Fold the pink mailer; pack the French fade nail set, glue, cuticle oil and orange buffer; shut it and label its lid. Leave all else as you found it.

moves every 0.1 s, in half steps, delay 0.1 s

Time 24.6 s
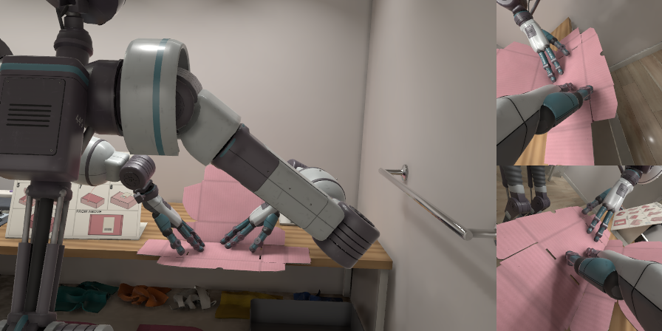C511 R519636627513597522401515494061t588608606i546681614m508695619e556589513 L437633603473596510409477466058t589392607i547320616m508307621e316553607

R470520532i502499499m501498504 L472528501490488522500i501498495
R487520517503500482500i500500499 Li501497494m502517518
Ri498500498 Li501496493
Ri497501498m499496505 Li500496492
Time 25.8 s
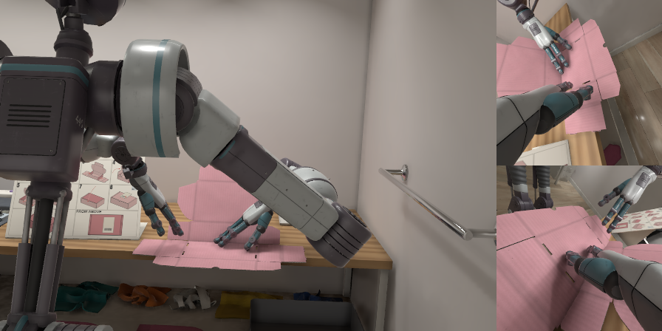C511 R514636632512596525402515487061t588608606i546683611m510695619e554591519 L419617609457590511414463465054t589392607i547320615m509315631e309538609

Ri501497505m496495505 L455478595500500516500e486458499
Rm496496504 L465486608499496514500e498466504
Ri502496504m496497502 L470492605498496513500
R504520502i502496504m496498501 L482524586498498513500
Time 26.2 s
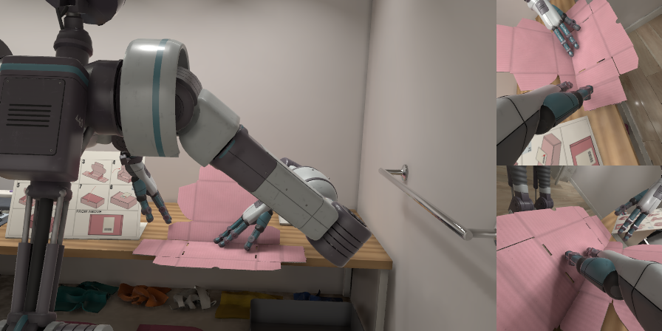C511 R514636632511596525402515486060t589608607i546682613m509694620e554591519 L409611628448585512418455465057t589392607i547320615m508309624e305528608

Rm496499500 L499552564501502509500
Ri503497503m496500498 L516558542501512497500
Rm496501497 L526546527501522483500
Rm495501496 L521536511500526474500e464528480
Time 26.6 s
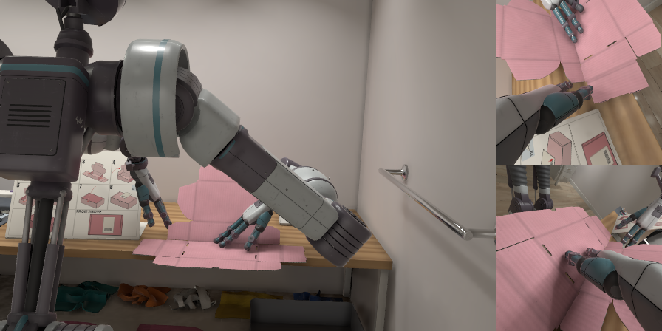C511 R514636632511596524402515486060t589608607i546681614m509695620e554591519 L410619640447584513417453469057t589392607i547319615m508309624e309531610

Ri503497503m495502495 L509534499498524471500e450528472
Rm496502495 L501532490496524467500e440530464
Ri503496503m498502494 L498530482495522468500i502500500
Ri503496503m499503493 L501520471496520470500
